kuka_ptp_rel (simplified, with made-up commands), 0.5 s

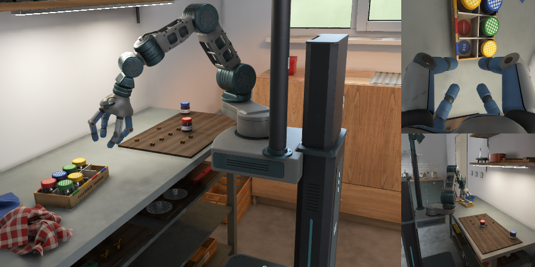R joints 42 -101 26 98 13 36 82, 492 274 138, 33 19 -93, 81 -56 17, 56, tips 0 -38 158, 38 0 158, 0 38 158, -38 0 157. Torso joints 576. Base. Camera -393 1319 592, 43 -84 -32, -90 -44 -3

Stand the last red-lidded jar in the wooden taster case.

PTP_REL {A1 14.23, A2 -3.95, A3 -9.82, A4 14.43, A5 -2.02, A6 -4.94, A7 -7.77}
GRIP(56.5)
SET_torso({t1 1.1})
